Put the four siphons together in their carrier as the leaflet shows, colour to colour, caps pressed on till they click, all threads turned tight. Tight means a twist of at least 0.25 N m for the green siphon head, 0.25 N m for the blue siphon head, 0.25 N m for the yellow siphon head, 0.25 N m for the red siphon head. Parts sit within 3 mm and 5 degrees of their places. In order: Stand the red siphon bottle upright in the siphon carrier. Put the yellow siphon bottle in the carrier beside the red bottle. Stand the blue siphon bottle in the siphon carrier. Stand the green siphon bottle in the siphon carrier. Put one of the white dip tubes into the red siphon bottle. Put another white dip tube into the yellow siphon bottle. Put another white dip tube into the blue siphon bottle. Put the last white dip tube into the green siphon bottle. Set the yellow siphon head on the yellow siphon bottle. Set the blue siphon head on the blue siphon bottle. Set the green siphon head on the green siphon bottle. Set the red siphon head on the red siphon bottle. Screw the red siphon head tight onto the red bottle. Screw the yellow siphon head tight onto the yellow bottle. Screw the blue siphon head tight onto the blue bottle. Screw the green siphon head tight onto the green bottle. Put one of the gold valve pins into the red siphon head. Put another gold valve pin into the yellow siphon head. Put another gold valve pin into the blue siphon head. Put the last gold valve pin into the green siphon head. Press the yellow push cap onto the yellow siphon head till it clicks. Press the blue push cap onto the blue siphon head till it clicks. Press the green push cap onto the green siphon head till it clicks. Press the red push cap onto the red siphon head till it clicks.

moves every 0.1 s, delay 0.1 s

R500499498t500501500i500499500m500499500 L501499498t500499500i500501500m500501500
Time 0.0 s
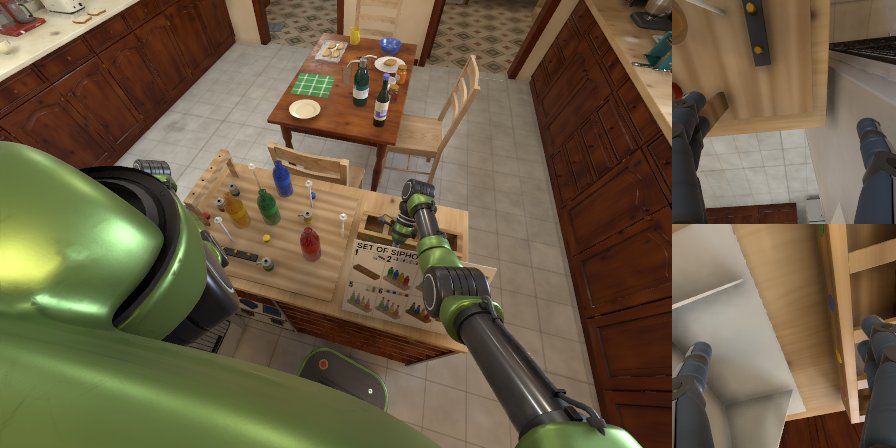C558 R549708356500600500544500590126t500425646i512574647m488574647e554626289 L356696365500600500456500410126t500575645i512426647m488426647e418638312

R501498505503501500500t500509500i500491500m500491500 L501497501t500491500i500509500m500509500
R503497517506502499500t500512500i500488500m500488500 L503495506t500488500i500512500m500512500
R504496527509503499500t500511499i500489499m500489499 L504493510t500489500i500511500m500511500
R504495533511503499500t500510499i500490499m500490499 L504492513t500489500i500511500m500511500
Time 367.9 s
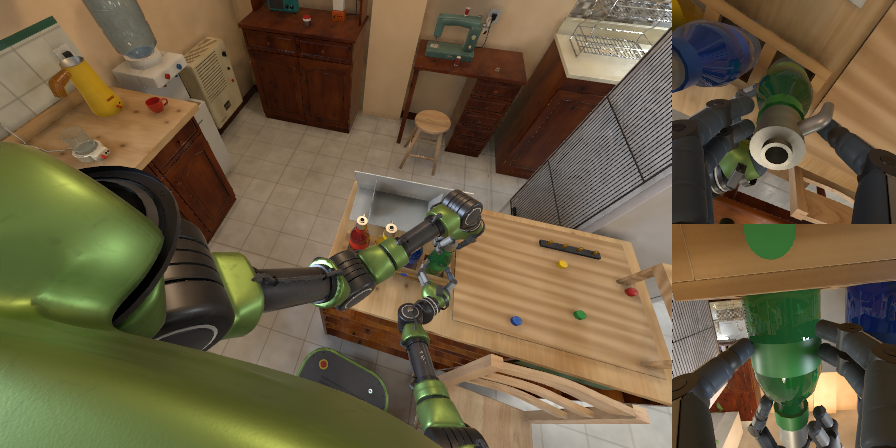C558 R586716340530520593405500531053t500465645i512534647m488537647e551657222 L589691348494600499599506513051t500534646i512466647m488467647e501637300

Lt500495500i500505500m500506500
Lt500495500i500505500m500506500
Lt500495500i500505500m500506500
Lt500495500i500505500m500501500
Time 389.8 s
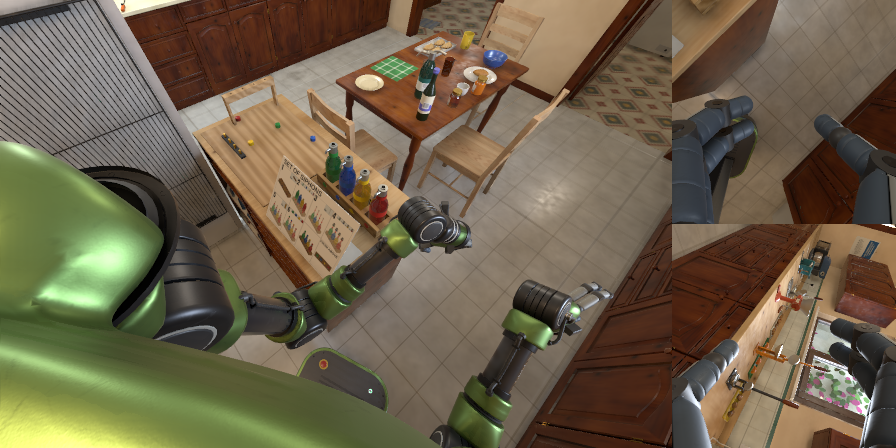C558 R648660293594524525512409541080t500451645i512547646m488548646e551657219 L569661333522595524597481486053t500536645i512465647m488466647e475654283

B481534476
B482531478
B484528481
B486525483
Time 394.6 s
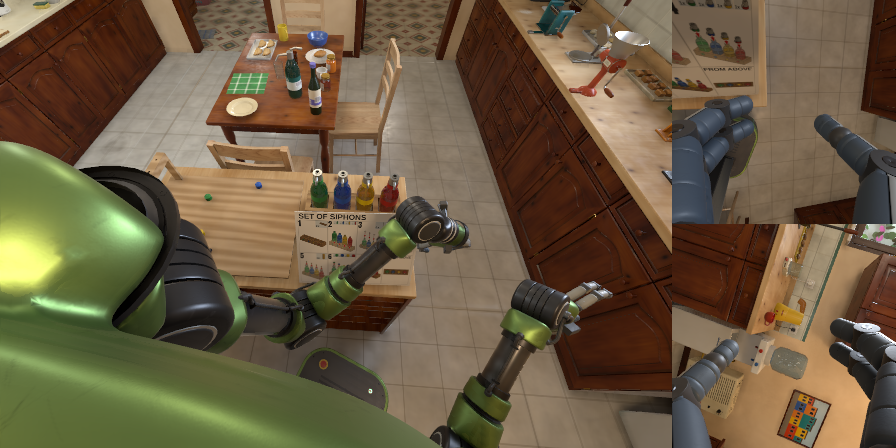C558 R647660293594524525512409541080t500451645i512547646m488548646e550657219 L568661334522595524597481486053t500536645i512465647m488466647e474654283

B487562454
B488559456
B489554460
B490547465
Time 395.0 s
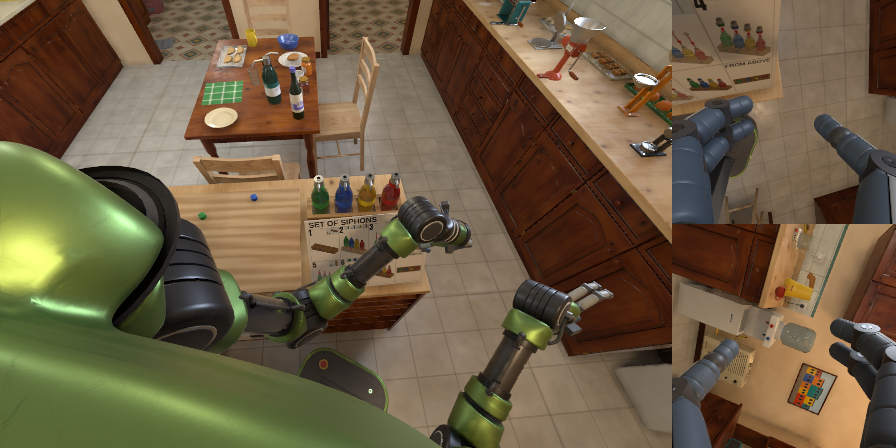C558 R648660293594524525512410541080t500451645i512547646m488548646e551657219 L569661333522595524597481486053t500536645i512465647m488466647e476653283

B491539471
B493529478
B496518487
hold
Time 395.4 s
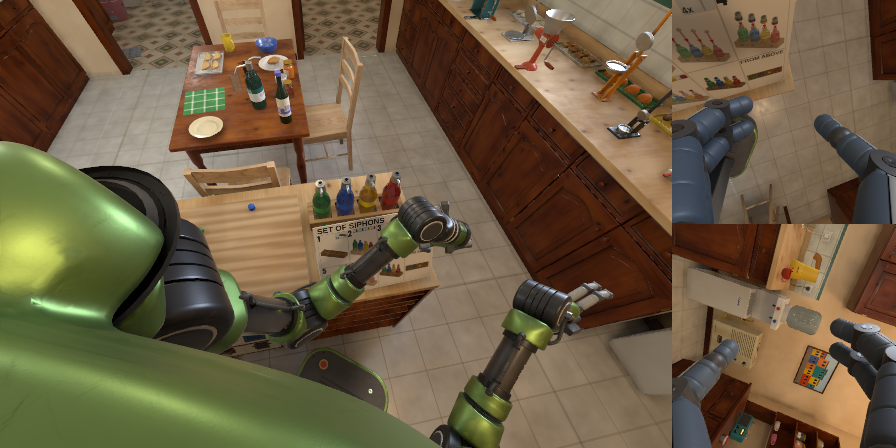C558 R649660293594524525512409541080t500451645i512547646m488548646e552657219 L570661333522595523597481486053t500536645i512465647m488466647e477653283

hold
hold
hold
hold
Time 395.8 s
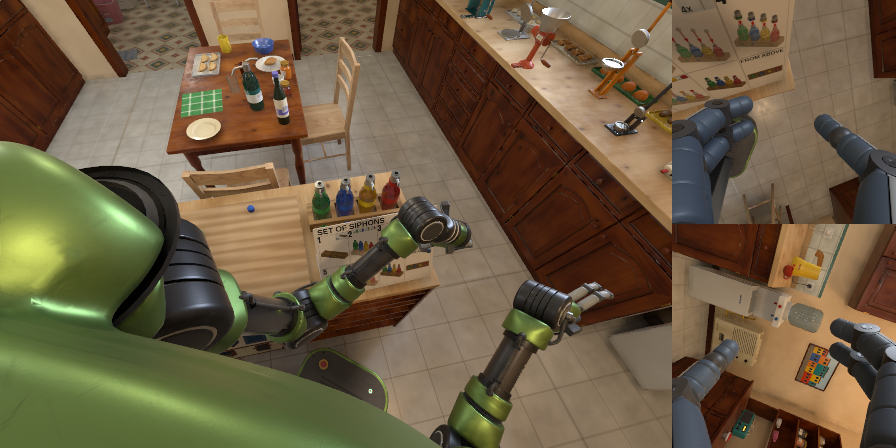C558 R648660293594524525512410541080t500451645i512547646m488548646e550657219 L569661333522595523597481485053t500536645i512465647m488466647e475653283

hold
hold
hold
hold
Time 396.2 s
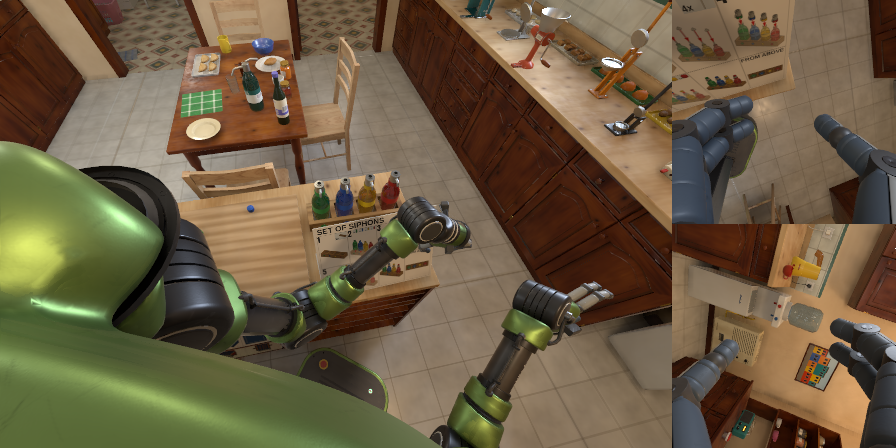C558 R648660293594524525512409541080t500451645i512547646m488548646e551657219 L569661333522595524597481486053t500536645i512465647m488466647e475654283

hold
hold
hold
hold
